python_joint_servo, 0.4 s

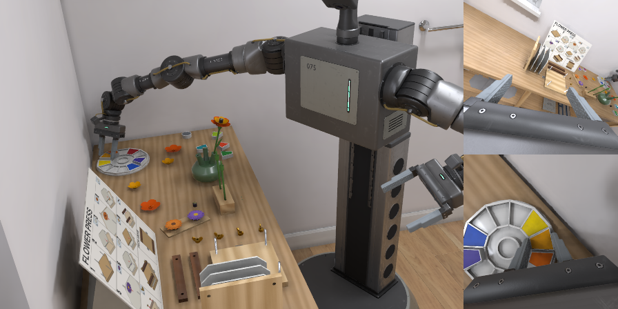R joints 74 60 -127 21 -28 53 -121, 497 -787 32, 37 10 -92, 48 -87 10, 42. L joints -40 63 67 137 -57 11 -77, 394 419 296, 74 -51 -44, -45 -86 24, 110. Torso joints 676. Base. Camera 1270 925 962, -56 -68 -47, -75 66 -6
right.servo_j([1.296, 1.052, -2.212, 0.369, -0.485, 0.919, -2.119])
right.gripper.move(0.042)
left.servo_j([-0.696, 1.096, 1.176, 2.395, -1.000, 0.193, -1.344])
left.gripper.move(0.110)
torso.move(0.676)
base.move(0.000, 0.000, 0.000)

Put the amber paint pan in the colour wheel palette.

right.servo_j([1.295, 1.053, -2.209, 0.372, -0.485, 0.915, -2.120])
right.gripper.move(0.059)
